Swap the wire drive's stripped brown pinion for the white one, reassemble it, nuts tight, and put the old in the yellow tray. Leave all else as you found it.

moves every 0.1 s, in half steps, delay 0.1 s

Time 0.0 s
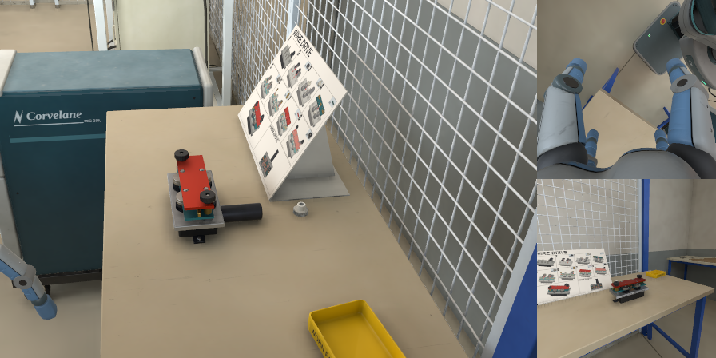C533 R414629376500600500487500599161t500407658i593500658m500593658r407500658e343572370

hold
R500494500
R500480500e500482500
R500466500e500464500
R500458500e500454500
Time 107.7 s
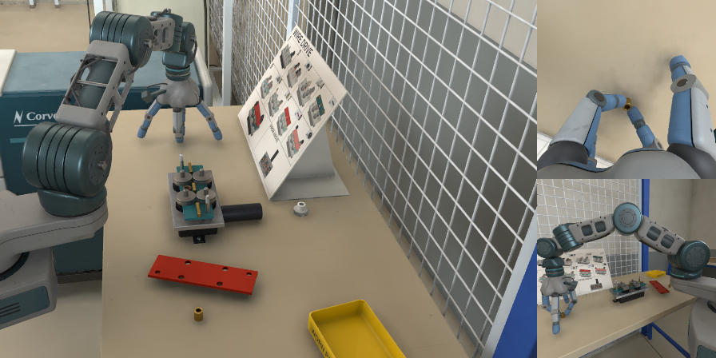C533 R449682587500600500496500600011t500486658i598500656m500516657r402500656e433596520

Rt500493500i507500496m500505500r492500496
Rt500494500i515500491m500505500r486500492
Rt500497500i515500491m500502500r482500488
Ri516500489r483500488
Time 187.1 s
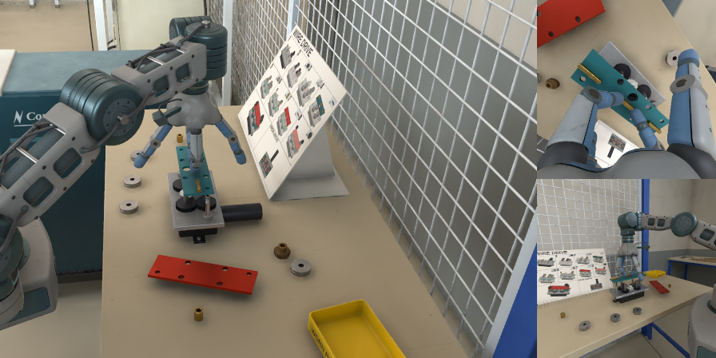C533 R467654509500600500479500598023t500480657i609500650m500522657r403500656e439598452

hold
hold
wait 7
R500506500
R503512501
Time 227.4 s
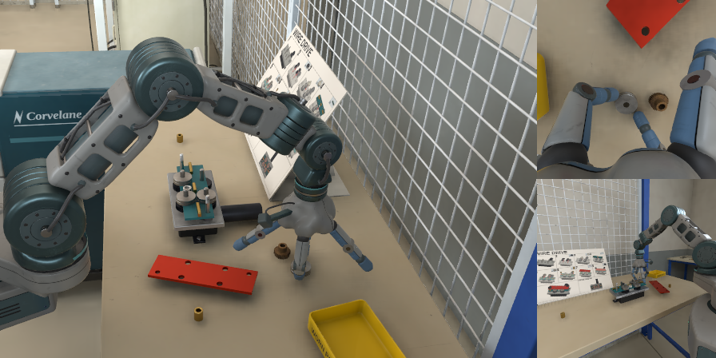C533 R522683469499600500516500599042t500469657i624500638m500530658r376500639e464582446

R500504500
Rm500501500
Rt500505500m500495500
hold
Rt500505500
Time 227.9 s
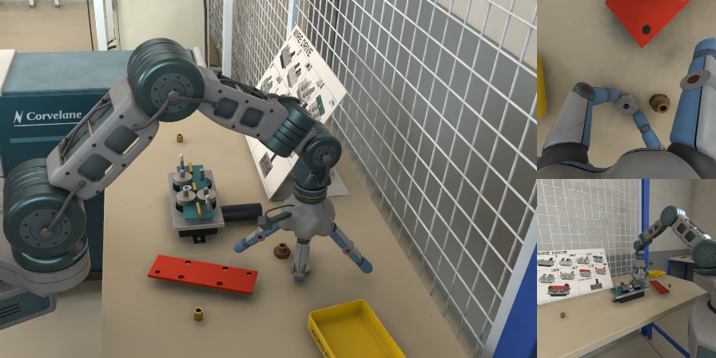C533 R522684469500600500516500599041t500470657i624500638m500530657r376500639e464583446

Rt500501500m500499500
R500504500t500504498i499500501m500493497r501500501
Rt500508496i496500504m500487494r504500504
Rt500510495i493500506m500484493r507500506
Ri493500506r507500506
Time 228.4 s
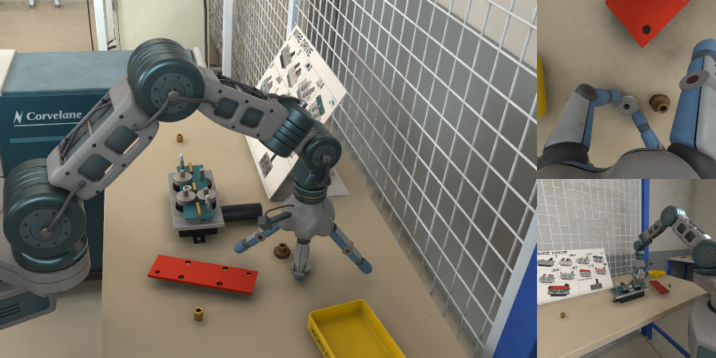C533 R522684469500600500516500599034t500473657i622500640m500527657r378500640e464583446

Ri493500506r507500506
Rt500509497i493500505r507500505
R500500500i493500505r506500505
R500490500
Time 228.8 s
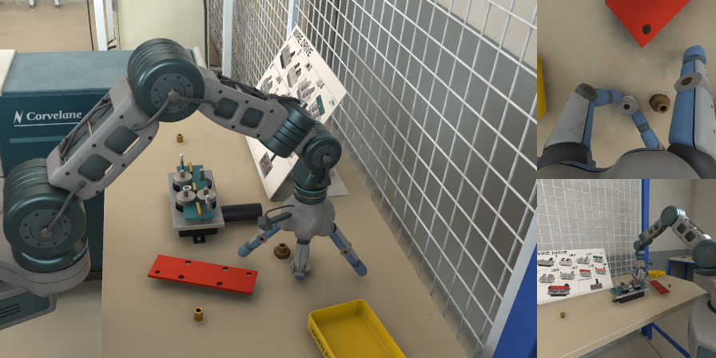C533 R522684469500600500516500599034t500474657i613500647m500526657r387500647e464583446

R498480501i493500504r506500504
R496466505r502500502
R488456512500498500500i494500503
R475448524500492500500i494500503r501500500
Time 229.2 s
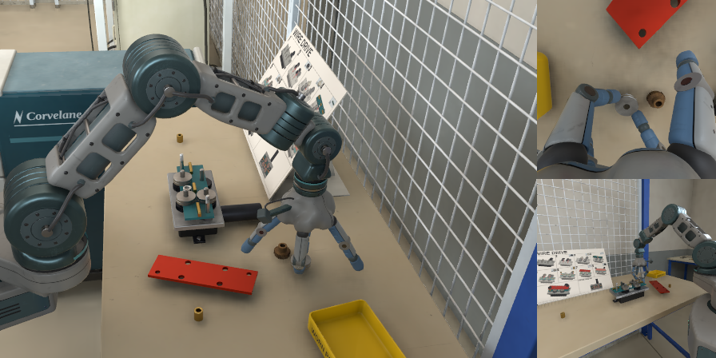C533 R522679469500600500516500599034t500474657i606500652m500526657r392500651e463581446

R460444538500488500500i494500503r499500500
R450436548500486500500i494500503r501500500
R444430554500484500500r503500502
R445432552500484500500r502500501
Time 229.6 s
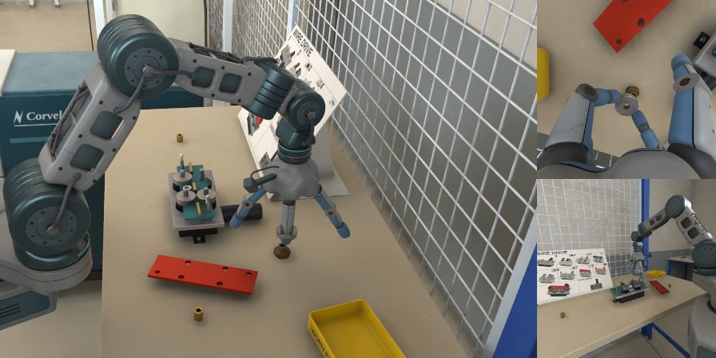C533 R513667477500600500508500600034t500474657i599500655m500526657r392500651e455575447

R449442547498486501500r504500502
R459460541499488503500
R461478540499488503500
R452490545501486502500r504500502
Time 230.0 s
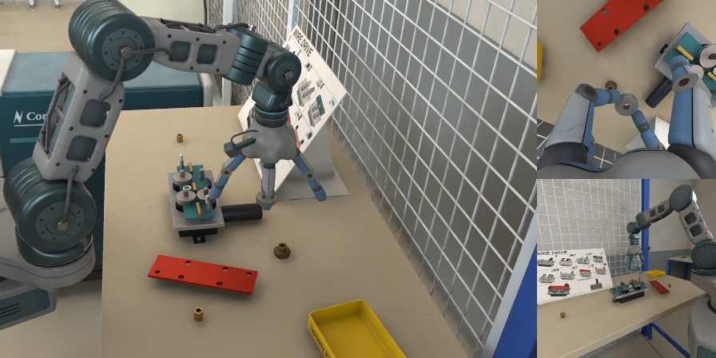C533 R503656487500600500498500600034t500474657i598500656m500526657r396500653e446570449

R439498557500482500500
R427504569500480500500
R422508576501478502500r503500501
R419508576501476502500
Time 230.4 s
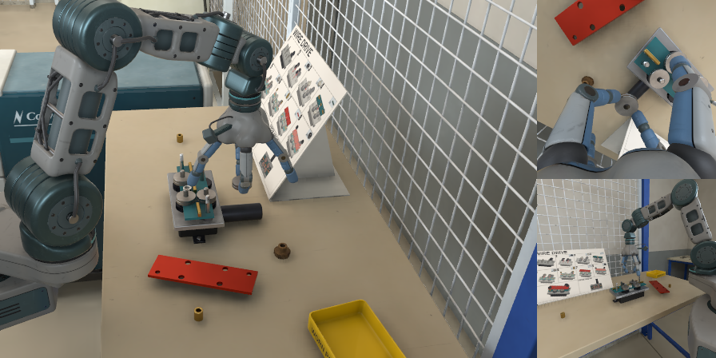C533 R490656500500600500485500599034t500474657i598500656m500526657r399500655e440568452

R421508575500476500500r503500501
R430508567500480500500e488504526
R442508555501484502500
R462506534501490502500
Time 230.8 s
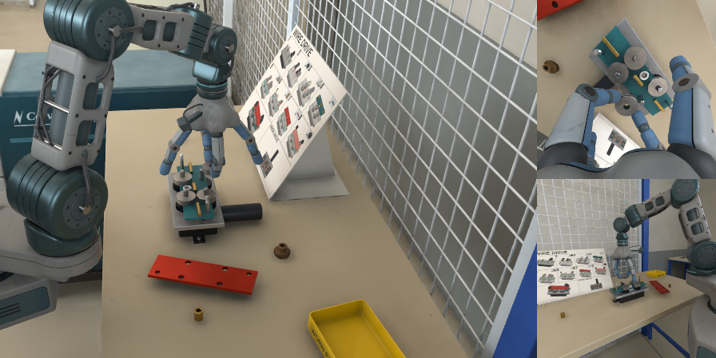C533 R474658515500600500469500595034t500474657i598500656m500526657r402500655e436567458

R478504522500494500500
R490502511500496500500
hold
hold
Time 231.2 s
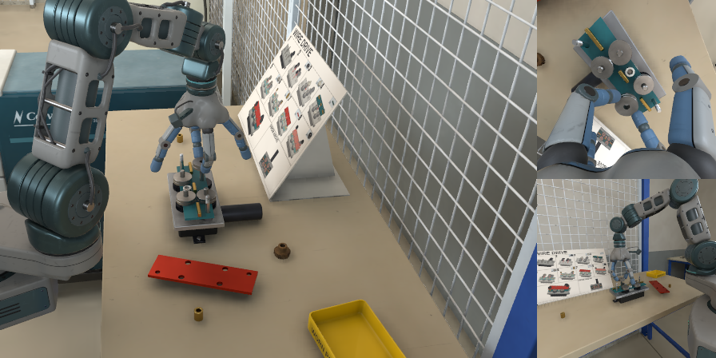C533 R470659519500600500465500594034t500474657i598500656m500526657r402500656e435568461

hold
hold
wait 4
R500504500
R500510500
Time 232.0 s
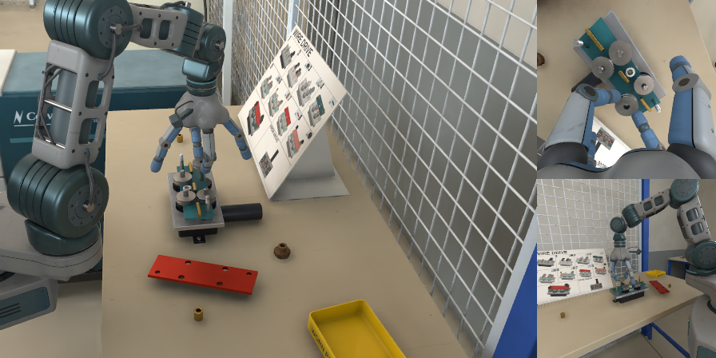C533 R470659518500600500465500594034t500474657i598500656m500526657r402500656e435568461

R500512500
R499510498
R499508498
R500506500
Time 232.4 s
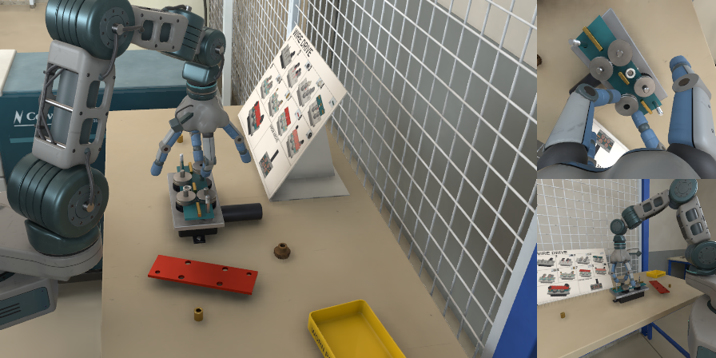C533 R470661518500600500465500594034t500474657i598500656m500526657r402500656e436568461

R500504500
hold
hold
hold
R500508500
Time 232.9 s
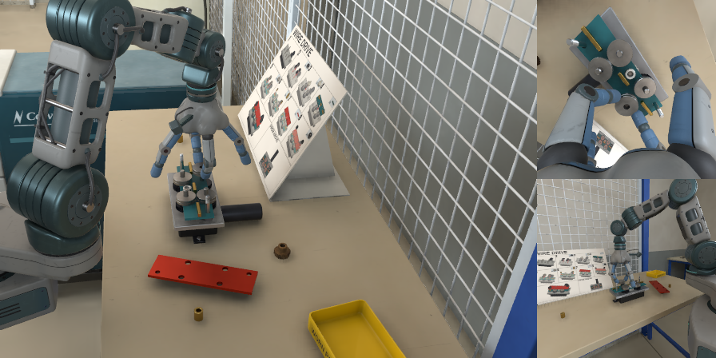C533 R470662518500600500465500594034t500474657i598500656m500526657r402500656e436568462

R500516500
R500522500
R500520500
R500516500
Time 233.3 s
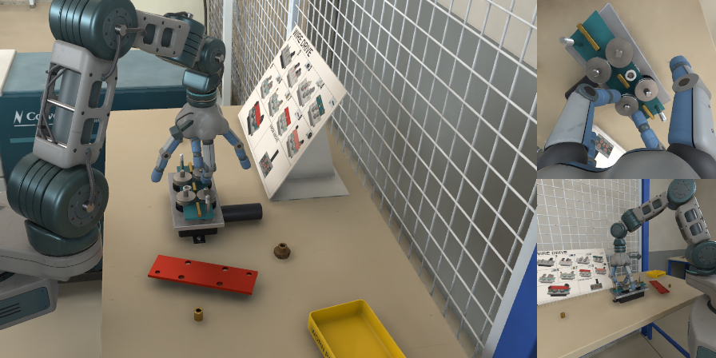C533 R470666518500600500465500594034t500474657i598500656m500526657r402500656e437569463

R500510500
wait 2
R500502500t500507498m500489496
Rt500502499m500496499
Rt500499500m500501500
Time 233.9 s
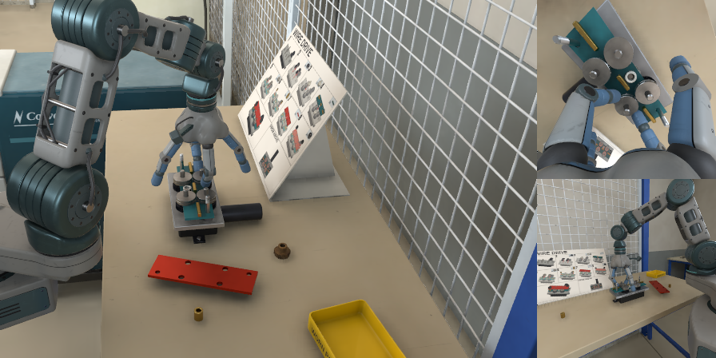C533 R470668518500600500465500594034t500474657i598500656m500526657r402500656e437569463

Rt500497500m500503500
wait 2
R500500500
R500488500
R500472500t500503501i526500482m500497501r473500482
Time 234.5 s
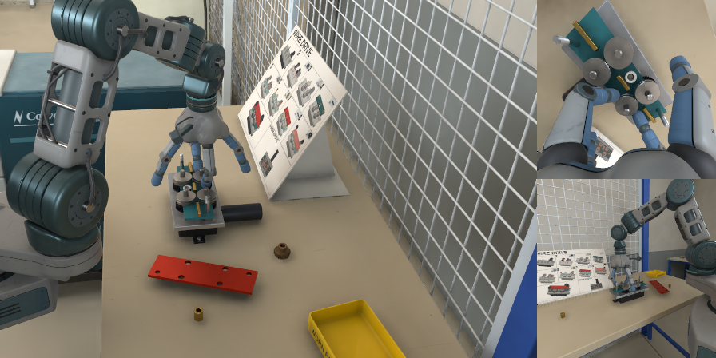C533 R470667518500600500465500594039t500471657i598500656m500529657r402500656e437569463

R498452501
R499442505t500504500m500496500
R493452523500504500500t500505500i509500493m500495500
R485472546500506500500t500503500m500497500
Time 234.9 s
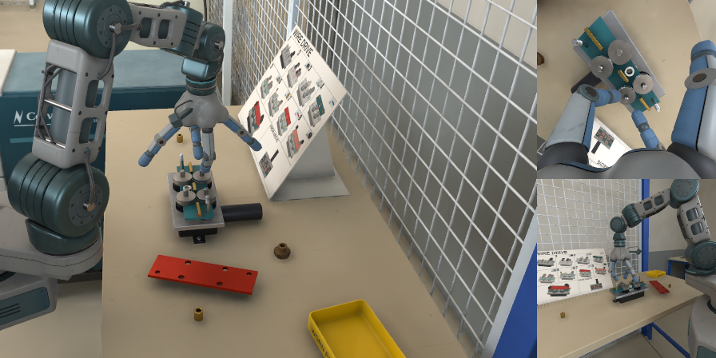C533 R469657519500600500465500594032t500475658i622500639m500526657r377500639e435567461

R479494571498508501500t500504499i499500501m500494498r501500501
R475510587498510501500t500502500i500500501m500497500r500500499
R471524596500512500500t500504498i499500501m500495498r501500501
R469532600502514499500t500499500i501500499m500502501r499500499
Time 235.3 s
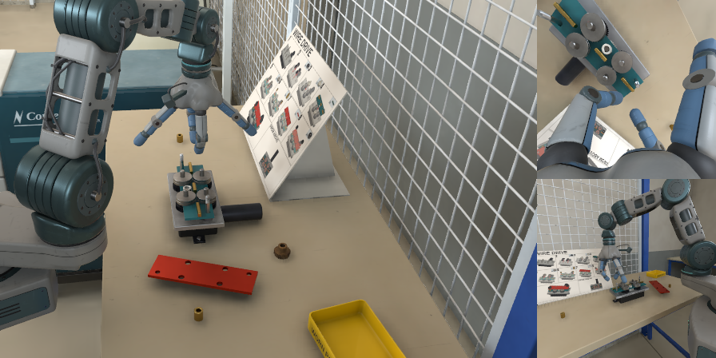C533 R465657535500600499472500596023t500479657i623500639m500521657r377500638e436569471

R469536600502514499500t500503499i499500501m500496498r501500501
R469536600502512499500t500498501i501500499m500502501r499500500
R469536600502512499500t500502499i499500501m500496498r501500501
R470536602502514499500t500505497i496500504m500491496r506500505e494544587
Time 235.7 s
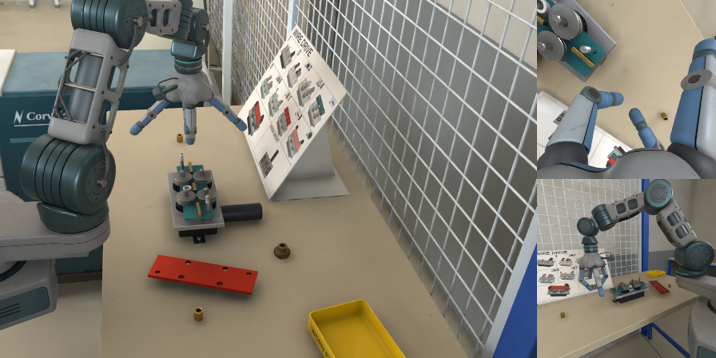C533 R458664556500600500481500598021t500480657i624500638m500520656r376500638e436575489

R470538602500514500500t500508496i493500506m500487494e492550588
R470538599502512499500i493500506r507500506e488552586
R471534589502510499500i493500505r507500505
R476528577502510499500t500492504i506500495m500512506r494500495
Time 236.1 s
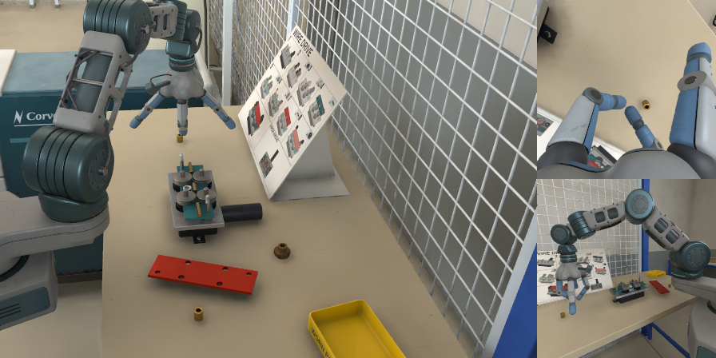C533 R452672577500600499491501600002t500487653i617500644m500508651r383500644e434585508

R484520556502508499500
R490512534t500493504
R495504515
R499500505
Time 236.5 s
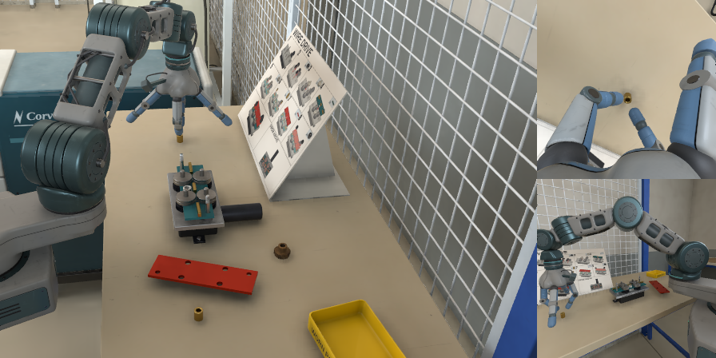C533 R448676587500600499495501600022t500479657i623500639m500520657r377500639e432592520

hold
hold
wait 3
R502510499
R502520499
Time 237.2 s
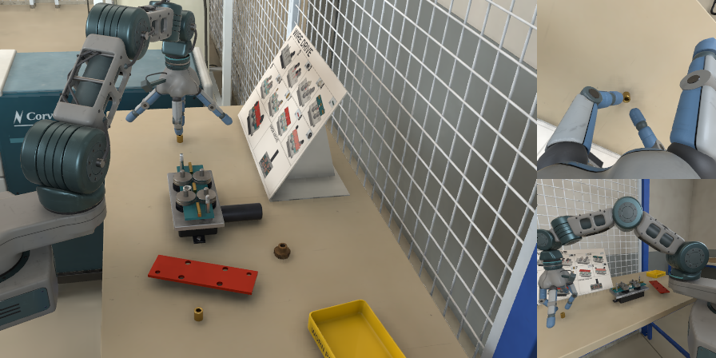C533 R448676587500600500495500600023t500479658i624500638m500521657r376500639e431592520

R502528499
R500528500
R500520500
R500512500
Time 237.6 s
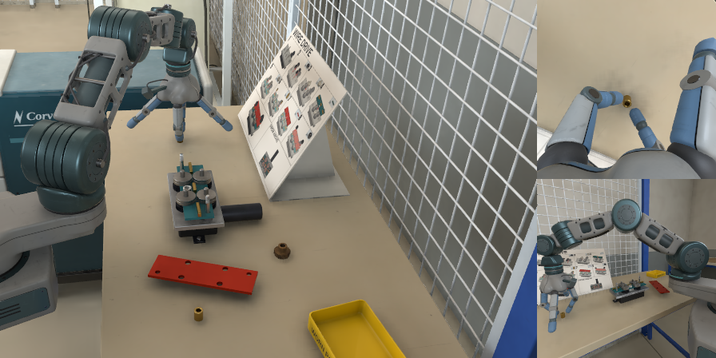C533 R449681587500600499495501600023t500479658i624500638m500521657r376500639e432594521

hold
hold
hold
Rt500505500m500495500
hold
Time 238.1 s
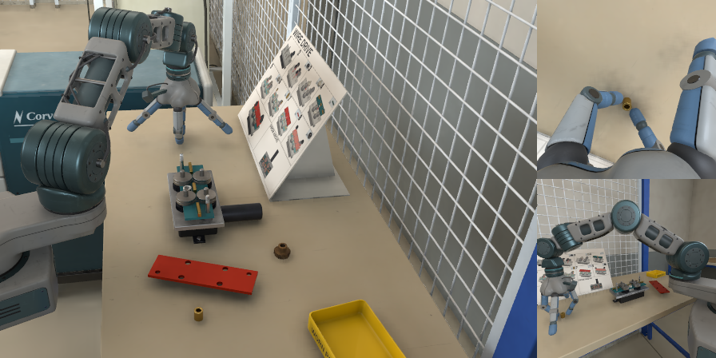C533 R449683587500600500495500600023t500479658i624500638m500521657r376500639e432595521

Rt500505500m500495500
Rt500506500m500495500
Rm500495500
Rt500502499m500497499
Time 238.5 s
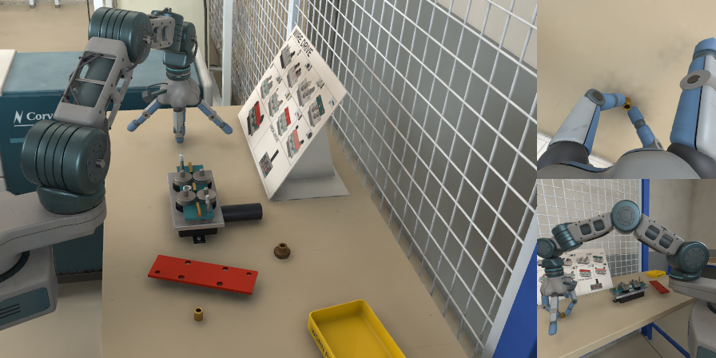C533 R449683587500600500495500600013t500484658i624500638m500516658r376500639e432595521

Rt500504496i498500501m500492495r501500501
Rt500507495i495500505m500488493r505500505
R500494500i493500506m500488493r507500506
R500484500t500508497i493500505r507500506
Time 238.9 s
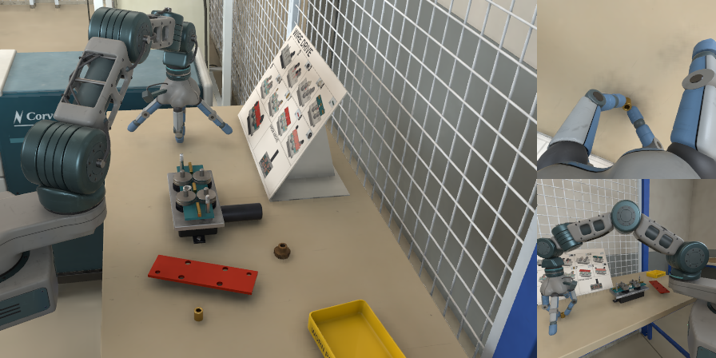C533 R449683587500600500495500600010t500485657i622500640m500515657r378500640e432595521

R501474497500502500500i493500505r507500506
R501466490i493500505r507500505
R504464475500504500500i493500505r506500504
R506470455500506500500t500507496i493500505r505500503
